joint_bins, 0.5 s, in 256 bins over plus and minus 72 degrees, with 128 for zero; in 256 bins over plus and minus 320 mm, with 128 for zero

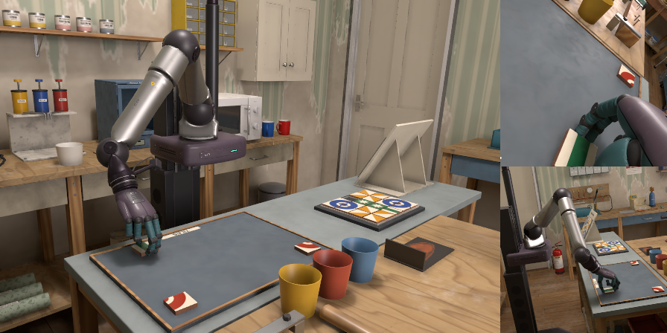R joints 45 56 -22 87 -100 -49 63, 429 -422 888, 1 0 -100, 100 1 1, 42, tips 15 18 124, 24 75 125, 7 76 125, -10 40 61, -21 40 55. Torso joints 739. Base. Camera 1239 -850 1311, -71 66 -24, 68 73 3

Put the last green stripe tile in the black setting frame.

114 107 135 160 142 145 115 75 128 128 128 128 128 128 128 128 128 128 128 127 128 128 127 128 128 128 128
